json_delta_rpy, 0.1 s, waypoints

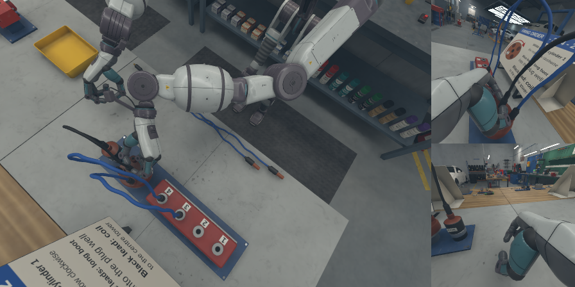R 909 -282 61, 26 46 -85, 90 -44 4, 13, tips 25 34 133, 26 82 135, 9 54 92. L 1036 -10 118, 77 -8 -63, -8 -100 2, 5, tips 26 -39 133, 27 -74 135, 9 -56 78. Base. Camera 994 232 719, -31 -16 -94, -64 77 8

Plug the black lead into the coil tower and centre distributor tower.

{"right": {"position": {"x": -13.3, "y": -7.0, "z": -0.8}, "rotation": {"roll": -4.9, "pitch": 1.4, "yaw": 1.4}, "thumb": {"thumb_x": -0.1, "thumb_y": 0.6, "thumb_z": -0.7}, "index": {"index_x": -0.3, "index_y": -0.5, "index_z": -0.1}, "middle": {"middle_x": 0.0, "middle_y": 0.0, "middle_z": 0.1}}, "left": {"position": {"x": -8.5, "y": 1.4, "z": 7.0}, "rotation": {"roll": 0.0, "pitch": -0.2, "yaw": 0.0}, "grip": 0.10, "thumb": {"thumb_x": 0.0, "thumb_y": 6.0, "thumb_z": 1.0}, "index": {"index_x": -1.0, "index_y": -7.0, "index_z": 0.0}, "middle": {"middle_x": 0.0, "middle_y": 1.0, "middle_z": 4.0}}, "base": {"forward": -0.5, "left": 0.6, "turn_left": 0.0}}
